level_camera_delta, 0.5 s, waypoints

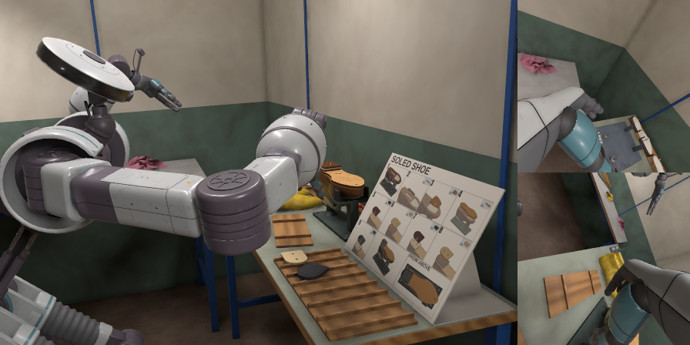R 121 361 1286, 41 86 29, -57 0 82, 48, tips 21 11 153, 21 105 155, 9 54 93. L -351 136 1896, 80 58 -15, 5 -31 -95, 119, tips 21 14 152, 30 -130 154, 6 -130 154. Base. Camera 531, -1 23 97, 100 6 0

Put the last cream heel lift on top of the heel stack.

R476537436500433500499t500500500i500500500m500500500 L500500500 B500500500
